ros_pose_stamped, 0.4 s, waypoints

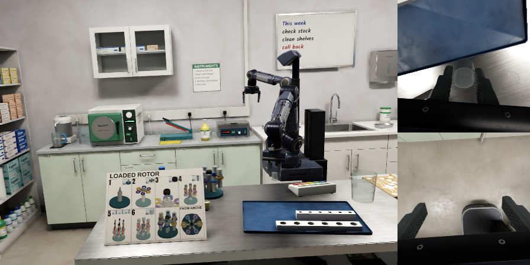R 169 -494 423, 1 -28 -96, -100 -4 0, 110. L 260 585 166, 0 0 -100, 87 -49 0, 31. Base. Camera 662 2105 690, -2 -98 -19, -100 3 -4
right_pose: {position: {x: 0.1693, y: -0.4936, z: 0.4229}, orientation: {x: 0.713, y: -0.687, z: 0.100, w: 0.098}}
right_gripper: {position: 0.1100}
left_pose: {position: {x: 0.2603, y: 0.5849, z: 0.1658}, orientation: {x: -0.862, y: -0.507, z: 0.002, w: 0.002}}
left_gripper: {position: 0.0310}
base: {forward: 0.0000, left: 0.0000, turn_left: 0.000}

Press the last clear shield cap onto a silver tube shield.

right_pose: {position: {x: 0.1696, y: -0.4937, z: 0.4228}, orientation: {x: 0.713, y: -0.687, z: 0.099, w: 0.098}}
left_pose: {position: {x: 0.3993, y: 0.5186, z: 0.1865}, orientation: {x: -0.892, y: -0.452, z: 0.001, w: -0.003}}
left_gripper: {position: 0.0000}
base: {forward: 0.0000, left: -0.0002, turn_left: 0.000}
